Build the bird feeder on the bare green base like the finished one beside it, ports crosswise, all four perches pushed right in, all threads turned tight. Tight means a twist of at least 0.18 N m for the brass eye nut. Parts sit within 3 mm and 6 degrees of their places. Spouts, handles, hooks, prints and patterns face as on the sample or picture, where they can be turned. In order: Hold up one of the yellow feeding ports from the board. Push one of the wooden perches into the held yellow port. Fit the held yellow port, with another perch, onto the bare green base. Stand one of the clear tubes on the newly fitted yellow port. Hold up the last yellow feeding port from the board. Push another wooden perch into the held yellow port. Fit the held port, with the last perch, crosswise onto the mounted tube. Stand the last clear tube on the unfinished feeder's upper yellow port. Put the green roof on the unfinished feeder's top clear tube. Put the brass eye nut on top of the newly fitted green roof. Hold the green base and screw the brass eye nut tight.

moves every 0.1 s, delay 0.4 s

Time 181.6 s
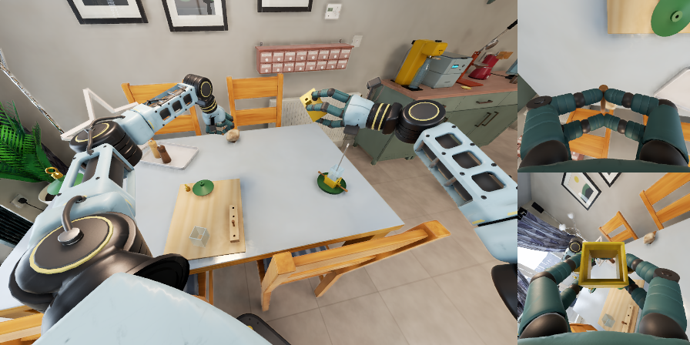C545 R541551366424514563552571547051t519466631i519533631m481533631r481466631e589559255 L465593410521592532404526490001t519508609i519491609m481495607r481506607e420553324 E534545

L539450473487497480500
L539451471486498479500
L539453469485499479500
L538454467484500479500
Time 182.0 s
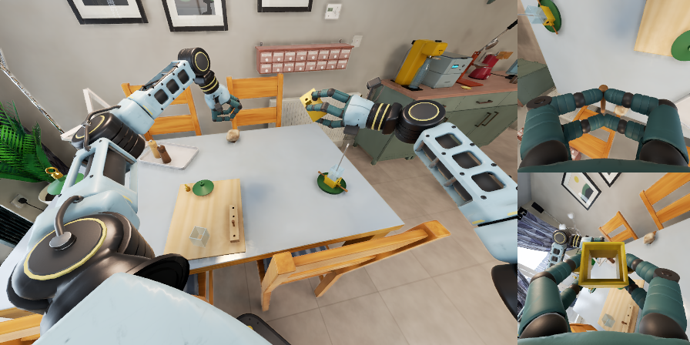C545 R541551366424514563552571547051t519466631i519533631m481533631r481466631e589559255 L477575403539589523412544480001t519508609i519491609m481495607r481506607e423550325 E534545

L537456466483502480500e510492503
L537457464483504480500e511495504
L535458462483505481500e510496504
L534460460483507481500
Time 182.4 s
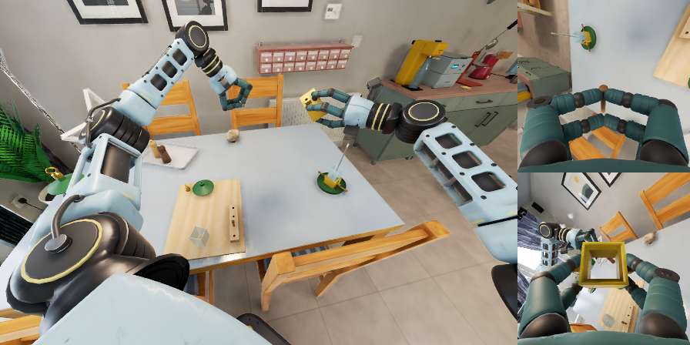C545 R541551366424514563552571547051t519466631i519533631m481533631r481466631e589559255 L490559394558581512425558469001t519508609i519491609m481495607r481506607e426549327 E534545

L531464460483508482500
L528468460484509484500
L525472462485510485500i501512490
L522477463486512487500i501512490
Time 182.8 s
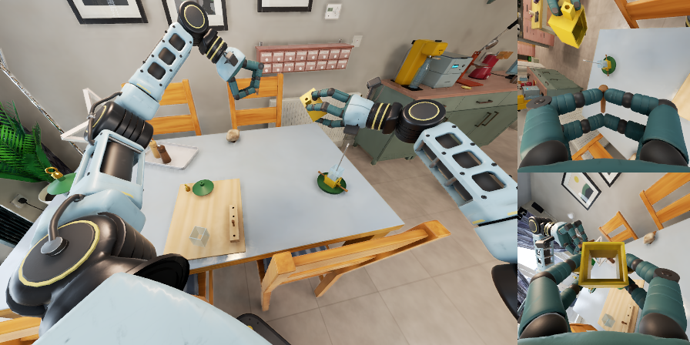C545 R541551366424514563552571547051t519466631i519533631m481533631r481466631e589559256 L502545383574567495437567460001t519508609i519491609m481495607r481506607e429547328 E534545

L520481465487512488500i501512490
L518485467488512489500i501512490
L518491469489513490500i501512490
L519497472490513492500i501512490e511509504
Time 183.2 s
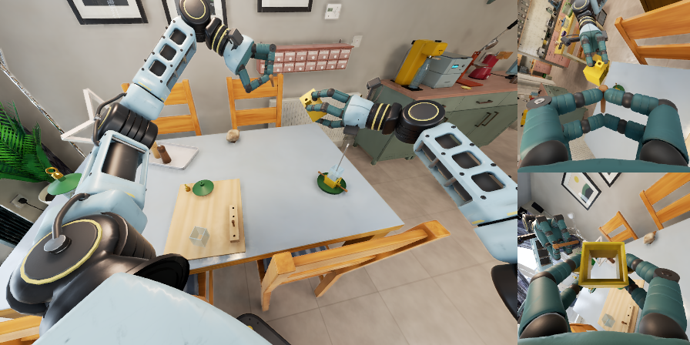C545 R541551366424514563552571547051t519466631i519533631m481533631r481466631e589559256 L511534370583551477445569453001t519508609i519491609m481495607r481506607e431549329 E534545

L520506480491512493500i501512490e514510504
L521514488493510495500t500494496i501510492m500508494r500492494e517509505
L519518496495507496500t500496498i502507495m500505497r500495497
L516517501497505498500t500497499i502506496m500504498r500496498
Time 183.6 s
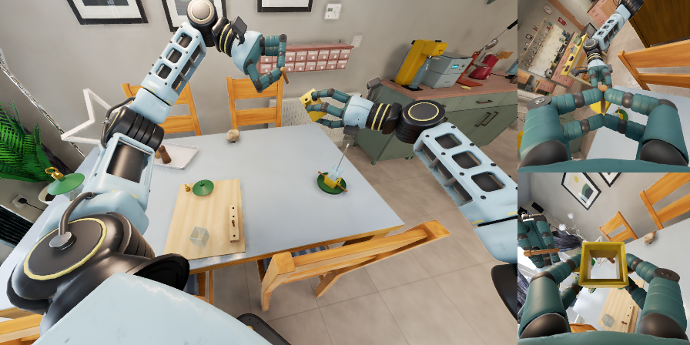C545 R541551366424514563552571547051t519466631i519533631m481533631r481466631e589559256 L517529360584537460447569452001t519508609i519491609m481495607r481506607e433551330 E534545

L510511502t500497498i502506496
L505506500500501500500i502505496
Li502505496
Li502505496
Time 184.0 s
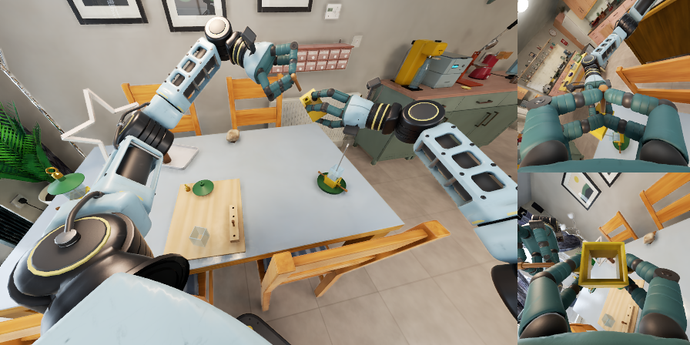C545 R541551366424514563552571547051t519466631i519533631m481533631r481466631e589559256 L523533356581528448445569452001t519508609i519491609m481495608r481506608e438554331 E534545

L500499498i502505496
Li502505496
L501500499i502505496
L502502501500499501500i502505496
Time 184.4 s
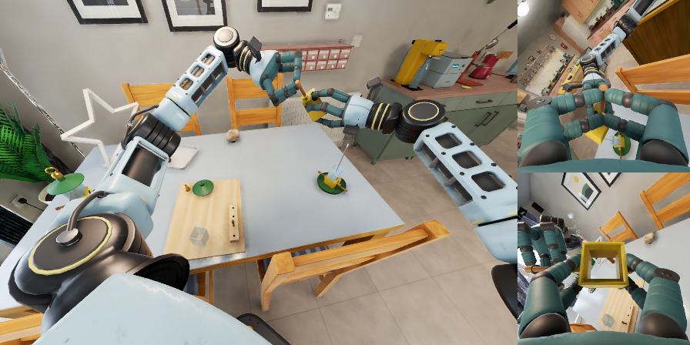C545 R540551366424514563552571547051t519466631i519533631m481533631r481466631e589559256 L525536357580528447445569452001t519508609i519491609m481495608r481506608e439555331 E534545

L503504502i502505497
L504505502i502505497
L504505502i502505496
L505506502i502505496
L505506502i502505496
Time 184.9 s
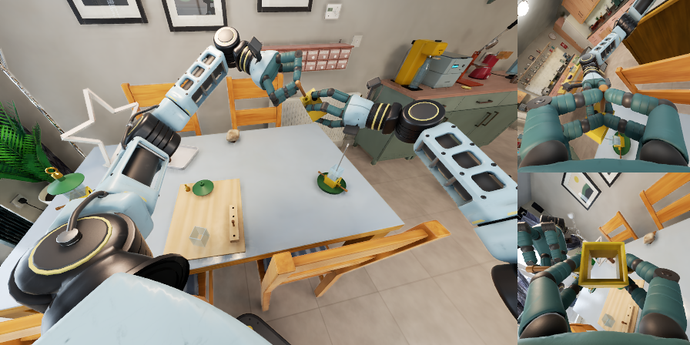C545 R540551366424514563552571547051t519466631i519533631m481533631r481466631e589559255 L525536358580528447445568452001t519508609i519491609m481495608r481506608e440555331 E534545

L505506502i502505496
L504504501i502505496
Li502505496
R500498497 L502501499t500496497i502506496m500505496r500495496
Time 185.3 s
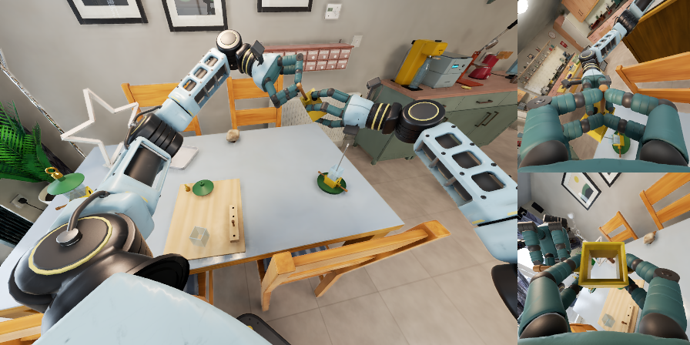C545 R540551366424514563552571547051t519466631i519533631m481533631r481466631e589559255 L527538359580528447445568452001t519508609i519491609m481495608r481506608e441555332 E534545

Lt500495497i502507495m500506495r500494495
Lt500495496i502508494m500507494r500493494
Lt500494495i502509493m500508493r500492493
Lt500493494i502511492m500510492r500490492
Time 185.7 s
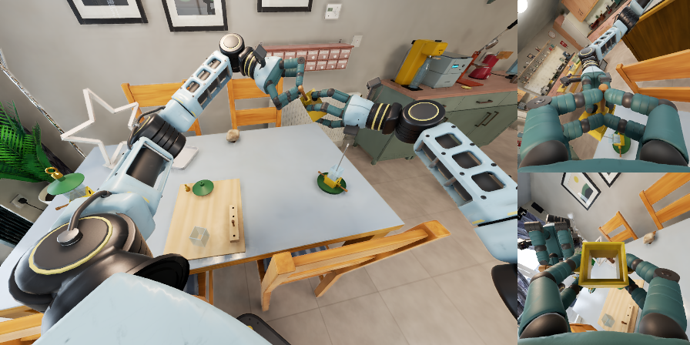C545 R541552366424514563552571547051t519467631i519533631m481533631r481466631e589559255 L528540360580528447445568452001t519508609i519491608m481495608r481506608e442555332 E534545

L501501499t500492494i502511491m500510492
L503503500i502511491
L504504501i502511491
L504505501i502511491
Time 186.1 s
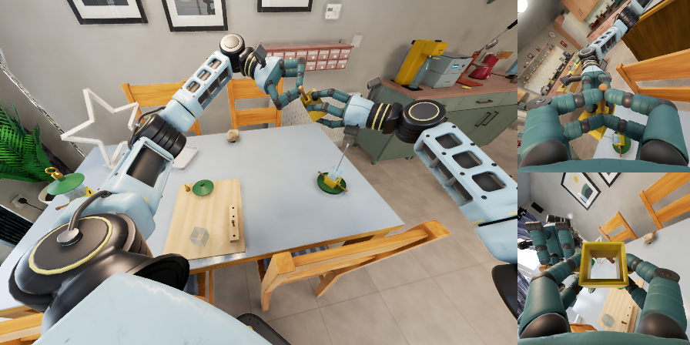C545 R541551366424514563552571547051t519467631i519533631m481533631r481466631e589559255 L528540360580528448445568452001t519508609i519491608m481495608r481506608e442555332 E534545

L504505502i502511491
L504505502i502511491
Li502511491
L503502499i502511491
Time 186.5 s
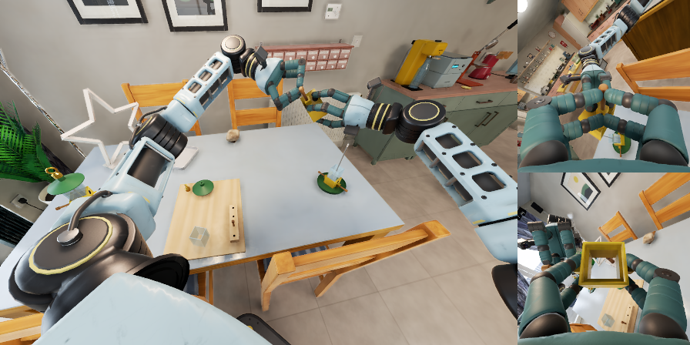C545 R541552366424514563552571547051t519467631i519534631m481533631r481466631e589559255 L529541361580528447445568452001t519508609i519491608m481495608r481506608e443555332 E534545

Li502511491
Li502511491
Li502511491
Li502511491
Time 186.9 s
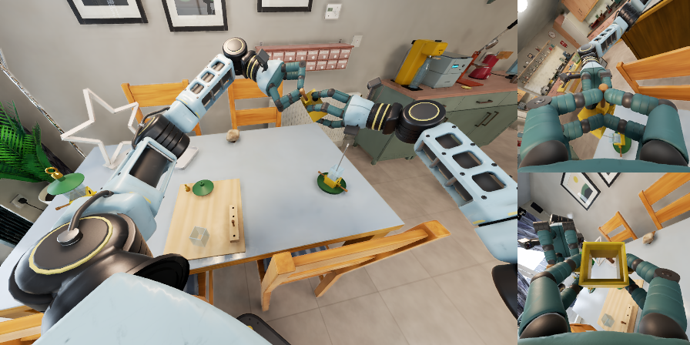C545 R541552366424514563552571547051t519467631i519534631m481534631r481467631e589559255 L529542362580528447445568452001t519508609i519491608m481495608r481506608e444556332 E534545

L501500498i502511491
L500499497i502511491
L499498496i502511491
L499497496i502511491
L499497496t500496497i501506496m500505496r500495496
Lt500500499i500500499m500500501r500499500
Lt500502500i500498500m500498500r500502500
Lt500505500i500495500m500496500r500504500
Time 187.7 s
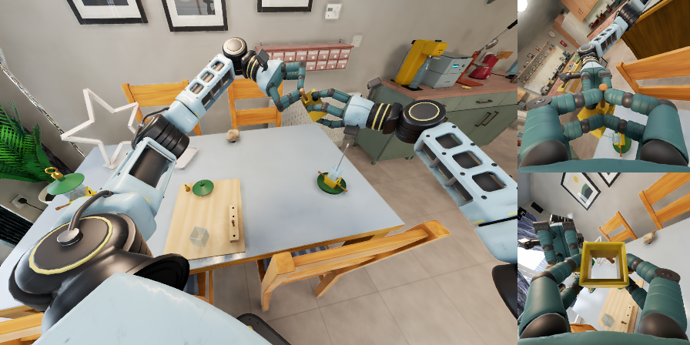C545 R541551366424514563552571547051t519467631i519534631m481534631r481467631e589559255 L529541361580528448445568452001t519508609i519491608m481495608r481506608e444556332 E534545

Lt500511501i500489501m500489500r500511500
Lt500509500i500492501m500489500r500511500
Lr500508501
Li500498500m500495500r500504501
L500499497
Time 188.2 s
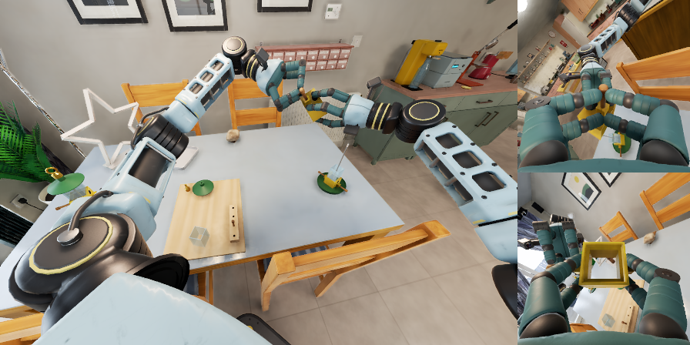C545 R541551366424514563552571547051t519467631i519534631m481534631r481467631e589559255 L529541361580528448445568452007t519511609i519488608m481492608r481509608e443556332 E534545

Lr500501500
L497497498r500501500
L493495499
L487491501
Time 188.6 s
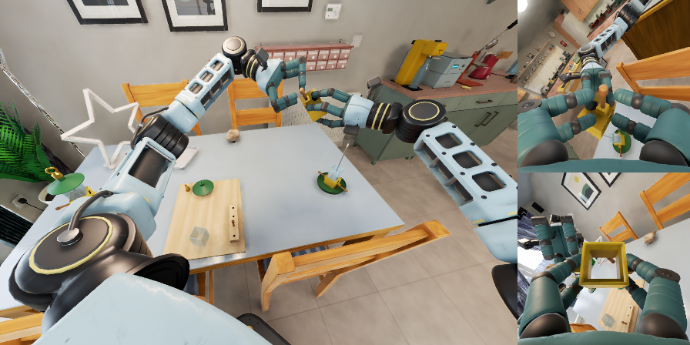C545 R541551366424514563552571547051t519467631i519534631m481534631r481467631e589559255 L529541361580528448445568452021t519519609i519481609m481481609r481518609e443556332 E534545

L480487502
L475483503
L473482503
L475483503
L479485502
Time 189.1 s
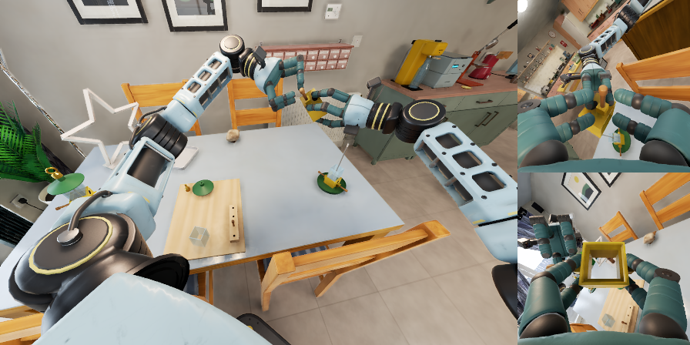C545 R541551366424514563552571547051t519467631i519534631m481534631r481467631e589559255 L526539361580528448445568452021t519519609i519481609m481481609r481519609e442555332 E534545

L485489501
hold
hold
hold
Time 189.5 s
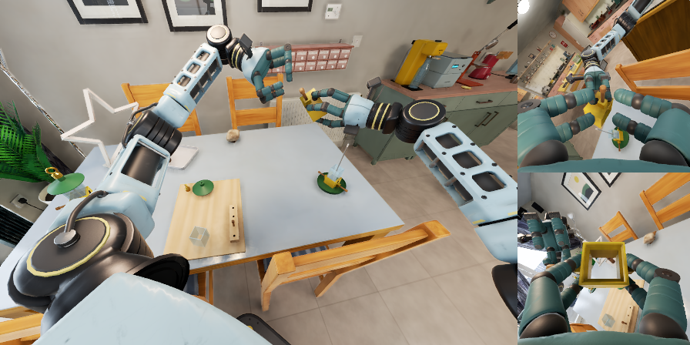C545 R541551366424514563552571547051t519467631i519534631m481534631r481467631e589559255 L518534363581528448445568452021t519519609i519481609m481481609r481519609e440552332 E534545

hold
hold
hold
L500500497
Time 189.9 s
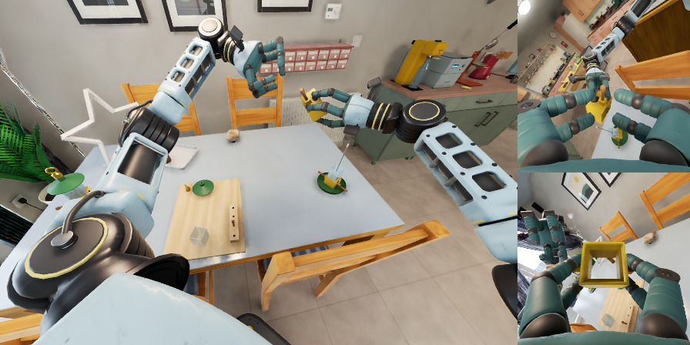C545 R541551366424514563552571547051t519467631i519534631m481534631r481467631e589559255 L515532364580528448445568452021t519519609i519481609m481481609r481519609e440551331 E534545

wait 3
Lt500502503i500498503m500498503r500502503
Lt500511513i500488513m500489513r500511513
Lt500527520i500471521m500471521r500529521
Lt500537519i500460519m500460519r500540519
Lt500535509i500465510m500465510r500535510
Lt500521502r500522502
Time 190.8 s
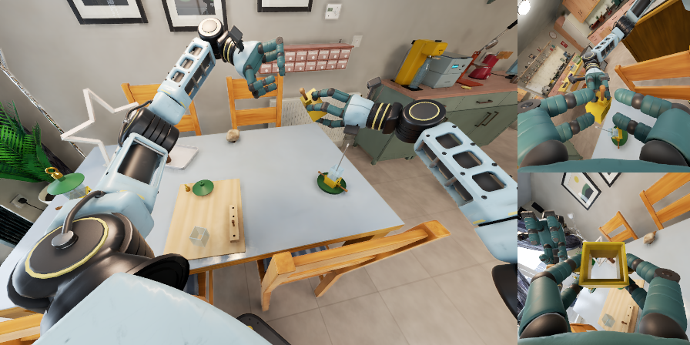C545 R541551366424514563552571547051t519467631i519534631m481534631r481467631e589559255 L515532364580528448445568452028t519522614i519478613m481478613r481522613e440552331 E534545

Lt500509499i500489499m500489499r500511499
hold
Li500498500m500498500r500502500
R501500494
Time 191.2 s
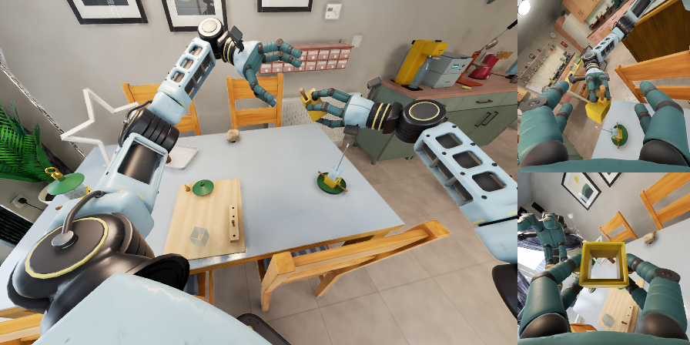C545 R541551366424514563552571547051t519467631i519534631m481534631r481467631e589559255 L515532364580528448445568452109t519564632i519438631m481438631r481562632e440552331 E534545

R502501486500500499500
R504503475499499494500
R506504463498497487500
R507505455496496480500
R507505452494495473500
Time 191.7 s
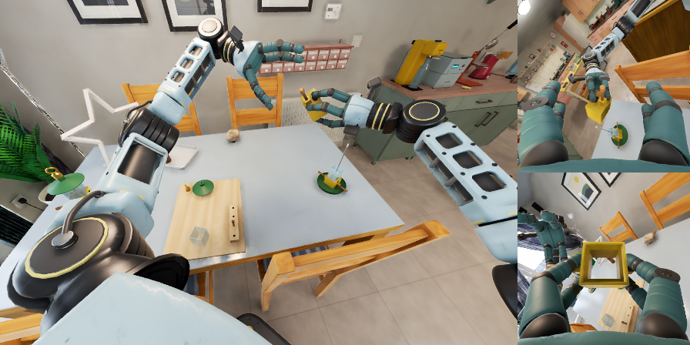C545 R541551364424514563552571547051t519467631i519534631m481534631r481467631e591559254 L515532364580528448445568452112t519566631i519434631m481434631r481566631e440552331 E534545

R507506453493494469500
R507505456492494466500e514455481 L500500498
R507505458492494464500e507455486
R507504459491494464500e502455487
